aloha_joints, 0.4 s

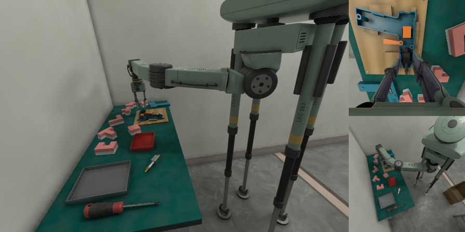R joints 46 96 90 61 85 92 -165, 381 -636 80, 0 0 -100, 85 -53 0, 32. Torso joints 604. Base. Camera 828 260 414, -57 -72 -41, -76 65 -7
[0.800, 1.668, 1.577, 1.063, 1.486, 1.614, -2.877, 0.27, 0.604, 0.000, 0.000, 0.000]

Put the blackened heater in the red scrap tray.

[0.796, 1.643, 1.593, 1.074, 1.502, 1.586, -2.881, 0.27, 0.604, 0.000, 0.000, 0.000]
